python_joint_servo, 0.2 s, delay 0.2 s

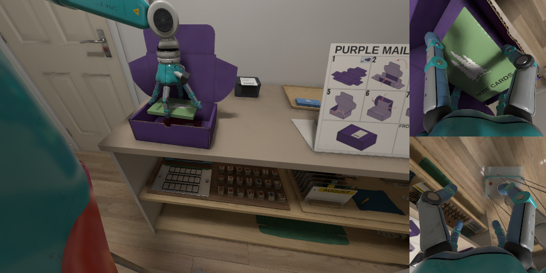R joints 54 59 -54 131 -101 97 124, 333 -222 177, 0 1 -100, -71 71 1, 92, tips 0 -53 123, 53 0 123, 0 52 123, -53 0 123. L joints 34 83 -51 111 -100 74 -110, 371 441 100, -1 0 -100, -82 -57 0, 102, tips 0 58 124, 82 0 119, 0 -58 124, -82 0 119. Torso joints 504. Base. Head 46 38. Camera 137 62 310, 55 57 -61, 72 -70 0
right.servo_j([0.951, 1.024, -0.938, 2.288, -1.756, 1.696, 2.167])
right.gripper.move(0.092)
right.move_thumb(0.000, -0.053, 0.123)
right.move_index(0.053, 0.000, 0.123)
right.move_middle(0.000, 0.052, 0.123)
right.move_ring(-0.053, 0.000, 0.123)
left.servo_j([0.599, 1.453, -0.884, 1.934, -1.739, 1.297, -1.913])
left.gripper.move(0.102)
left.move_thumb(0.000, 0.058, 0.124)
left.move_index(0.082, 0.000, 0.119)
left.move_middle(0.000, -0.058, 0.124)
left.move_ring(-0.082, 0.000, 0.119)
torso.move(0.504)
base.move(0.000, 0.000, 0.000)
head.move(0.801, 0.659)

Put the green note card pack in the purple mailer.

right.gripper.move(0.093)
right.move_middle(0.000, 0.053, 0.123)
left.servo_j([0.545, 1.350, -0.943, 1.835, -1.852, 1.218, -1.933])
left.gripper.move(0.088)
left.move_thumb(0.000, 0.033, 0.122)
left.move_index(0.086, 0.000, 0.117)
left.move_middle(0.000, -0.020, 0.120)
left.move_ring(-0.086, 0.000, 0.117)
